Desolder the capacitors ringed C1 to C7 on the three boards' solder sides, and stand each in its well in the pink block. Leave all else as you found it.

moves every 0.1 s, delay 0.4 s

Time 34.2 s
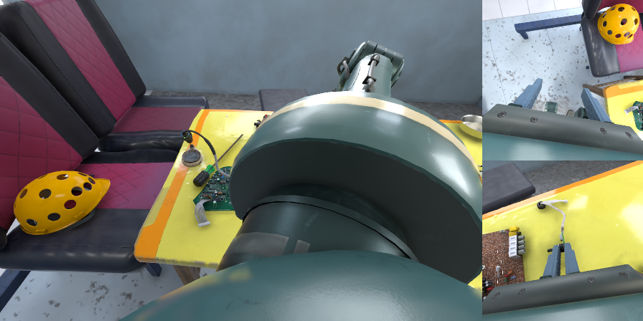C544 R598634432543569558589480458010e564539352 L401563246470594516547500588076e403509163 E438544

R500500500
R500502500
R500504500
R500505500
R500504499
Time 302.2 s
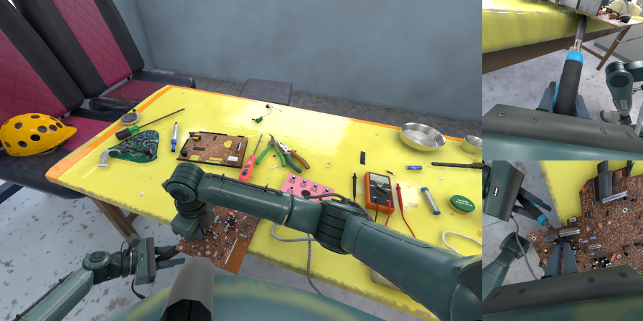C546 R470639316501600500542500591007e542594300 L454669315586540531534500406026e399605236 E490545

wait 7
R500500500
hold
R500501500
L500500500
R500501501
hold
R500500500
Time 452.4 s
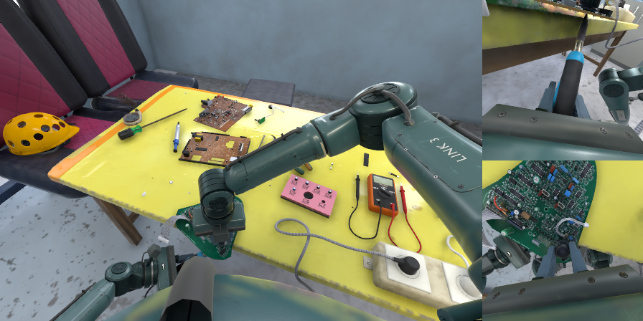C545 R488641315500600501599499517026e554552324 L472672312589534531533500405027e407612235 E490545

hold
hold
hold
hold
hold
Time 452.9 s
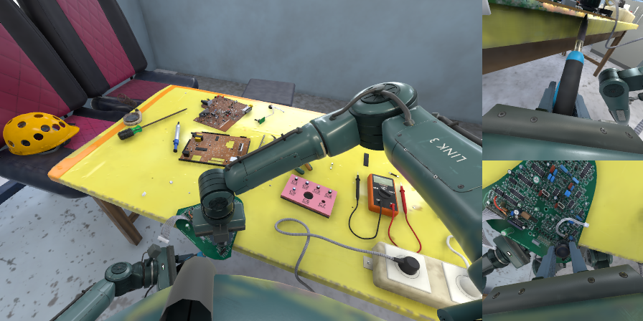C545 R488641315500600501599499517026e554552324 L472672312589534531533500405027e407612235 E490545

hold
hold
hold
hold
hold
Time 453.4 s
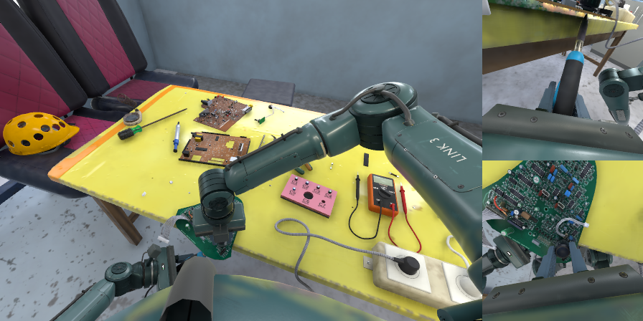C545 R488641315500600501599499517026e554552324 L472672312589534531533500405027e407612235 E490545

hold
hold
hold
hold
hold
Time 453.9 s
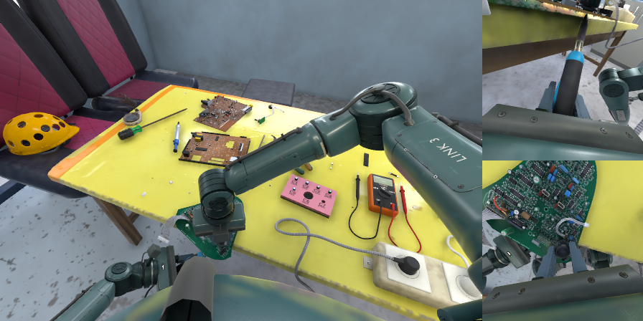C545 R488641315500600501599499517026e554552324 L472672312589534531533500405027e407612235 E490545

hold
hold
hold
hold
hold
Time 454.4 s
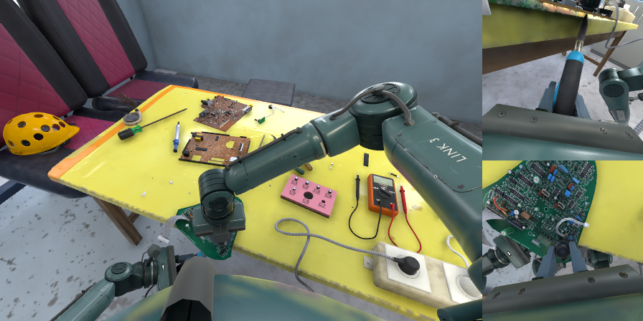C545 R488641315500600501599499517026e554552324 L472672312589534531533500405027e407612235 E490545

hold
hold
hold
hold
hold
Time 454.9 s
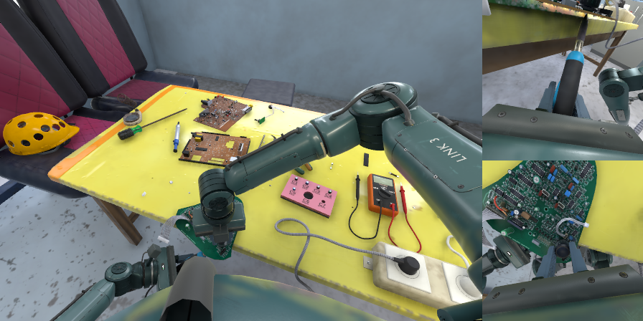C545 R488641315500600501599499517026e554552324 L472672312589534531533500405027e407612235 E490545

hold
hold
hold
hold
hold
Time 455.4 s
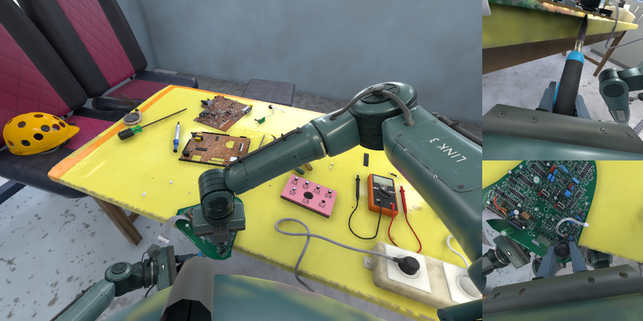C545 R488641315500600501599499517026e554552324 L472672312589534531533500405027e407612235 E490545

hold
hold
hold
hold
hold
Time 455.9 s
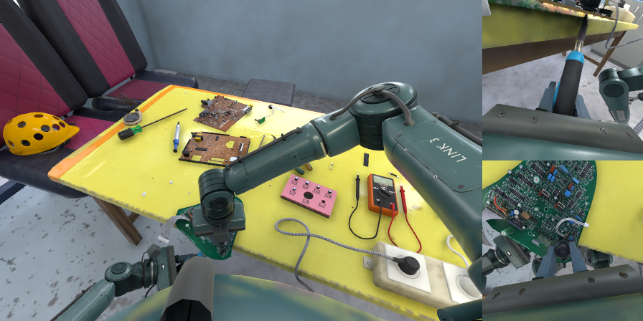C545 R488641315500600501599499517026e554552324 L472672312589534531533500405027e407612235 E490545

hold
hold
hold
hold
hold
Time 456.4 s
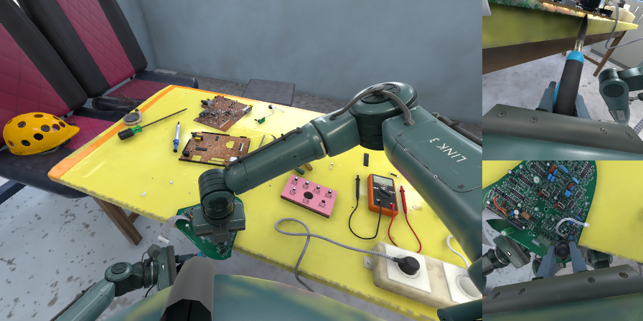C545 R488641315500600501599499517026e554552324 L472672312589534531533500405027e407612235 E490545

hold
hold
hold
hold
hold
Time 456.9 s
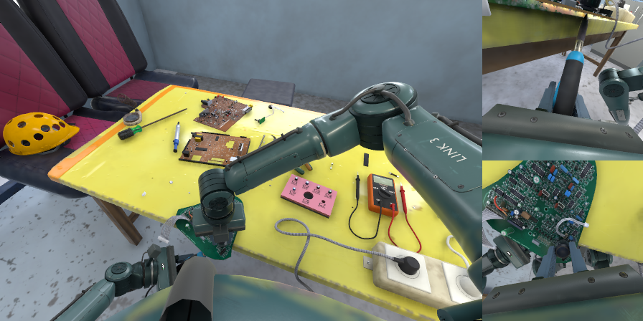C545 R488641315500600501599499517026e554552324 L472672312589534531533500405027e407612235 E490545

hold
hold
hold
hold
hold
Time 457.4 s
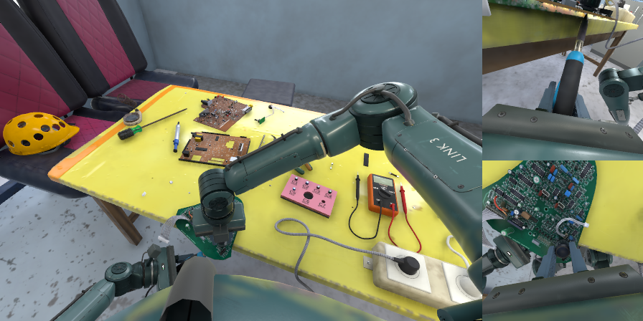C545 R488641315500600501599499517026e554552324 L472672312589534531533500405027e407612235 E490545

hold
hold
hold
hold
hold
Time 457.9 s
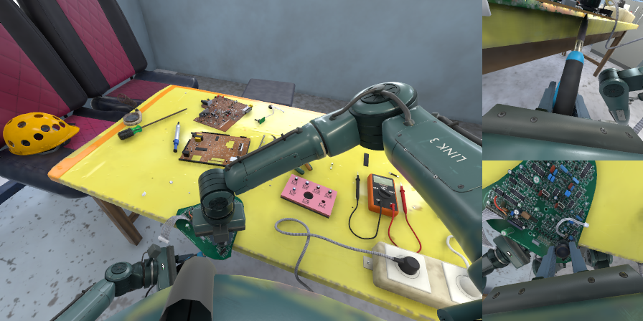C545 R488641315500600501599499517026e554552324 L472672312589534531533500405027e407612235 E490545

hold
hold
hold
hold
hold
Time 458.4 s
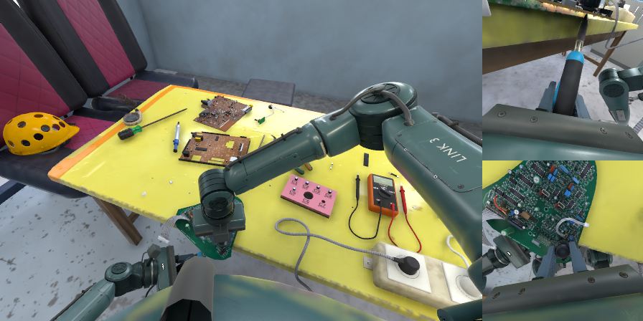C545 R488641315500600501599499517026e554552324 L472672312589534531533500405027e407612235 E490545

hold
hold
hold
hold
hold
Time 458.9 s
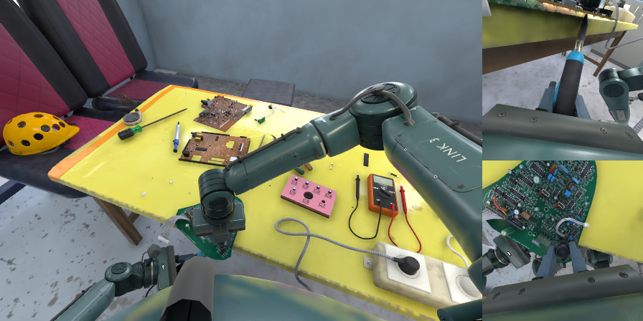C545 R488641315500600501599499517026e554552324 L472672312589534531533500405027e407612235 E490545

hold
hold
hold
hold
hold
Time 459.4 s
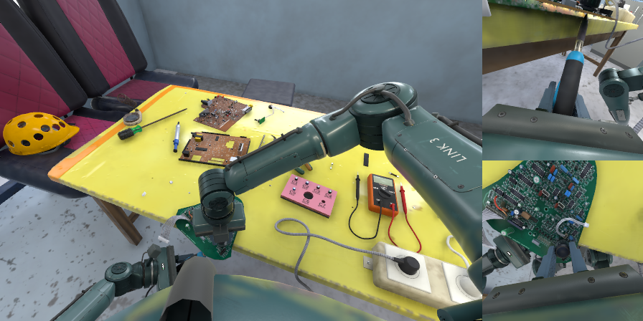C545 R488641315500600501599499517026e554552324 L472672312589534531533500405027e407612235 E490545

hold
hold
hold
hold
hold
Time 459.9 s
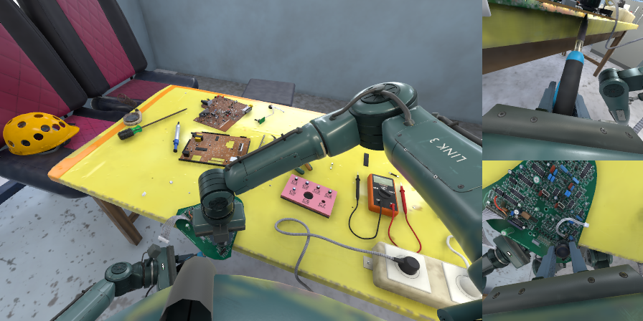C545 R488641315500600501599499517026e554552324 L472672312589534531533500405027e407612235 E490545

hold
hold
hold
hold
hold
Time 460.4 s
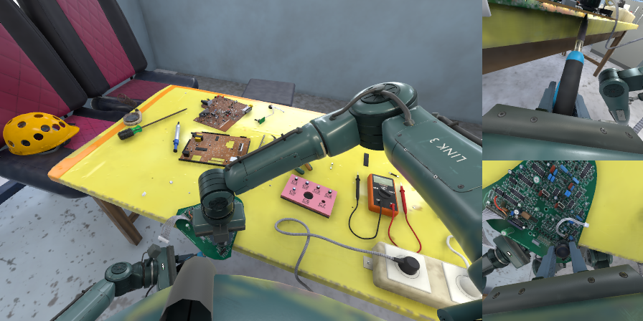C545 R488641315500600501599499517026e554552324 L472672312589534531533500405027e407612235 E490545

hold
hold
hold
hold
hold
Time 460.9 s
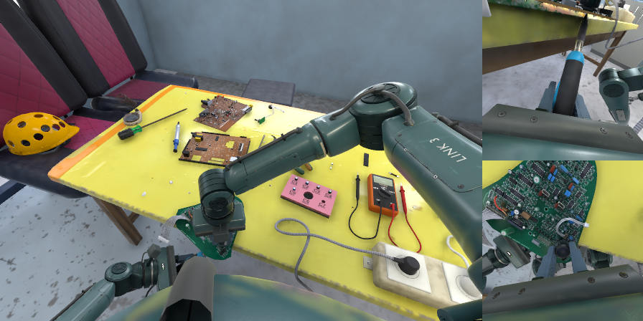C545 R488641315500600501599499517026e554552324 L472672312589534531533500405027e407612235 E490545

hold
hold
hold
hold
hold
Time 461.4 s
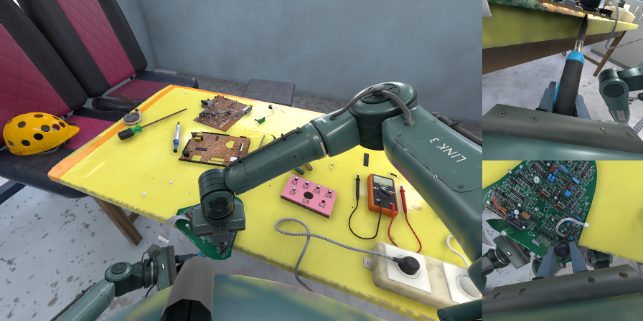C545 R488641315500600501599499517026e554552324 L472672312589534531533500405027e407612235 E490545

hold
hold
hold
hold
hold
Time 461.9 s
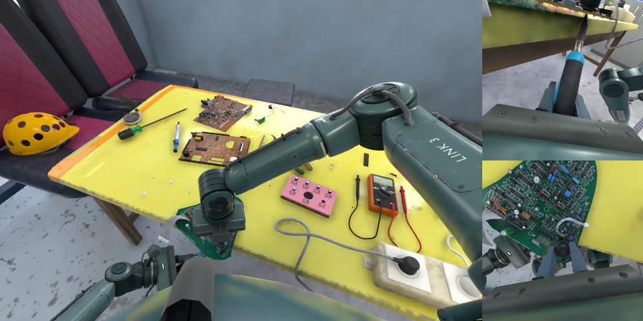C545 R488641315500600501599499517026e554552324 L472672312589534531533500405027e407612235 E490545

hold
hold
hold
hold
hold
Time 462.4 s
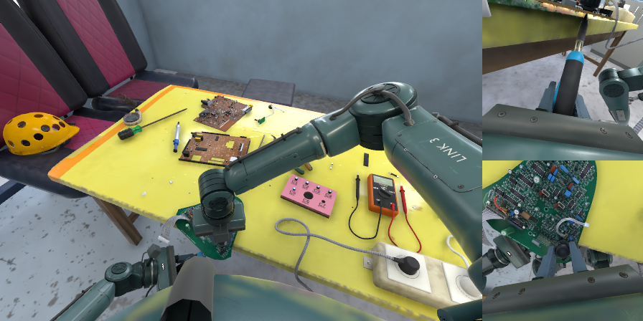C545 R488641315500600501599499517026e554552324 L472672312589534531533500405027e407612235 E490545

hold
hold
hold
hold
hold
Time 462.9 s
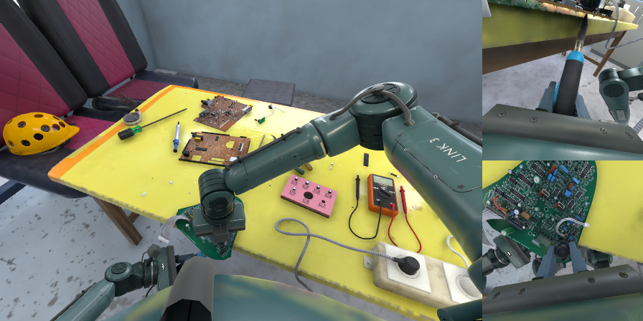C545 R488641315500600501599499517026e554552324 L472672312589534531533500405027e407612235 E490545

hold
hold
hold
hold
hold
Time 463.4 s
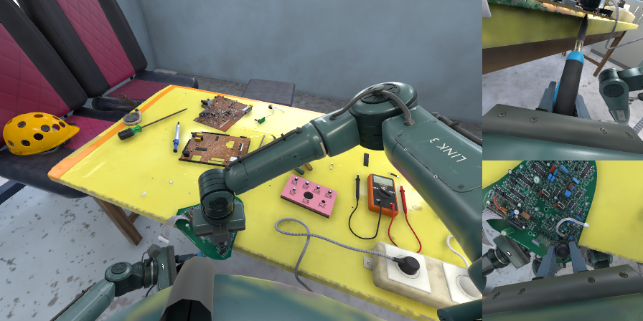C545 R488641315500600501599499517026e554552324 L472672312589534531533500405027e407612235 E490545

hold
hold
hold
hold
hold
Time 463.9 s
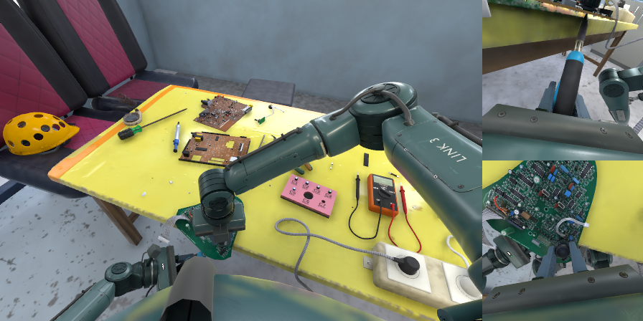C545 R488641315500600501599499517026e554552324 L472672312589534531533500405027e407612235 E490545

hold
hold
hold
hold
hold
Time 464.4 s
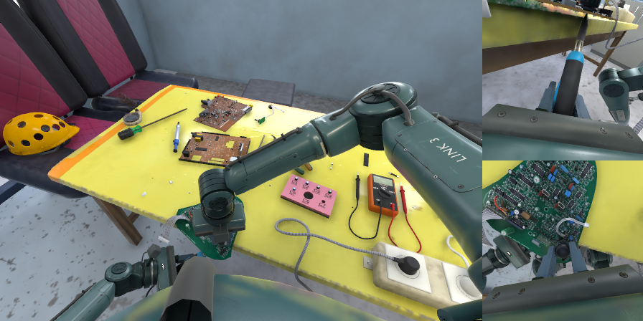C545 R488641315500600501599499517026e554552324 L472672312589534531533500405027e407612235 E490545

hold
hold
hold
hold
hold
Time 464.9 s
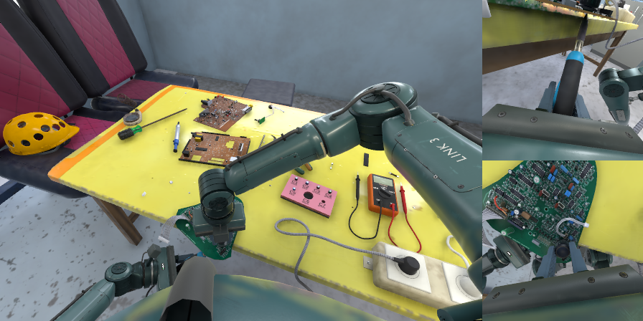C545 R488641315500600501599499517026e554552324 L472672312589534531533500405027e407612235 E490545

hold
hold
hold
hold
hold
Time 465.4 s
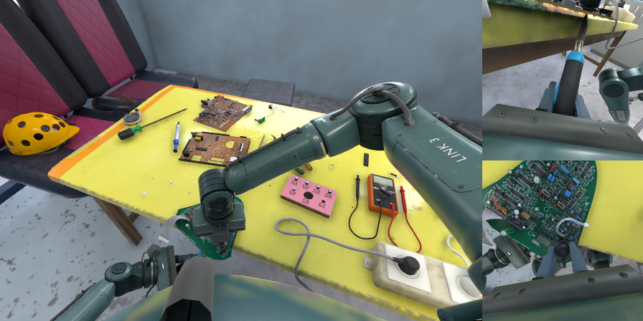C545 R488641315500600501599499517026e554552324 L472672312589534531533500405027e407612235 E490545

hold
hold
hold
hold
hold
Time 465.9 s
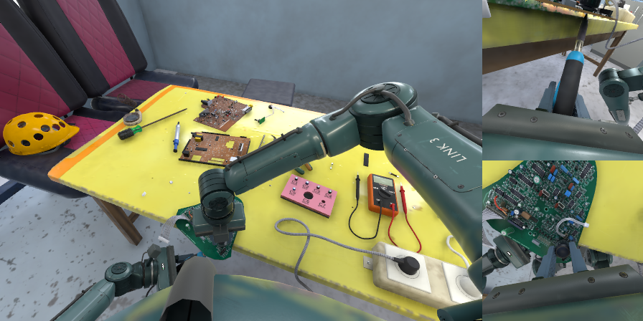C545 R488641315500600501599499517026e554552324 L472672312589534531533500405027e407612235 E490545

hold
hold
hold
hold
hold
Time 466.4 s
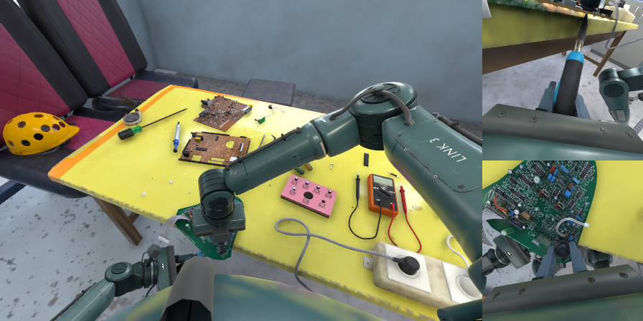C545 R488641315500600501599499517026e554552324 L472672312589534531533500405027e407612235 E490545

hold
hold
hold
hold
hold
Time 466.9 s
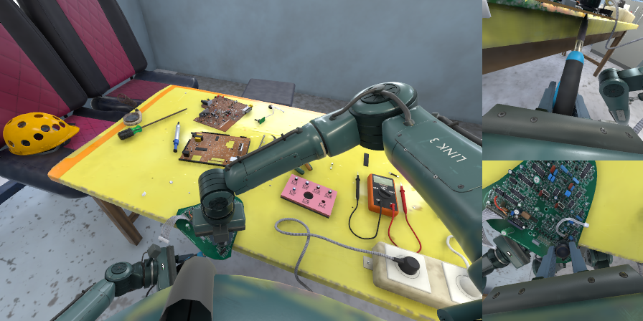C545 R488641315500600501599499517026e554552324 L472672312589534531533500405027e407612235 E490545

hold
hold
hold
hold
hold
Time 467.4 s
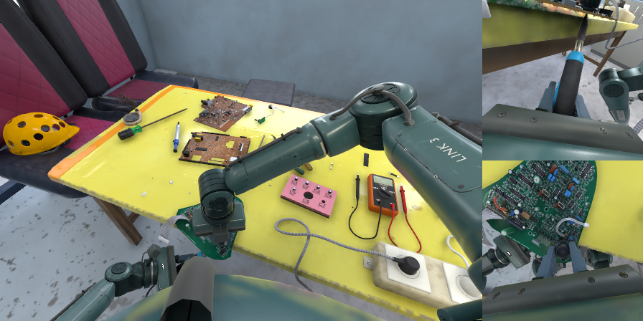C545 R488641315500600501599499517026e554552324 L472672312589534531533500405027e407612235 E490545

hold
hold
R500498500
R500496500 L500501500
L500502500
